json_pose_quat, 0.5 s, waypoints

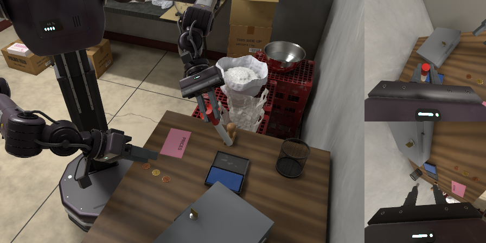R 650 100 187, 16 83 -54, -60 -35 -72, 40. L 631 289 240, 83 -8 -55, -40 -78 -49, 18. Camera 1149 -20 783, -67 29 -68, 40 92 -1
{"right": {"position": [0.650, 0.100, 0.187], "rotation": [0.475, -0.817, 0.316, 0.085], "gripper": 0.040}, "left": {"position": [0.631, 0.289, 0.240], "rotation": [0.125, -0.825, 0.309, -0.457], "gripper": 0.018}}

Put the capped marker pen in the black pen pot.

{"right": {"position": [0.649, 0.093, 0.192], "rotation": [0.480, -0.813, 0.320, 0.079]}, "left": {"position": [0.672, 0.425, 0.271], "rotation": [0.140, -0.876, 0.061, -0.458], "gripper": 0.000}}
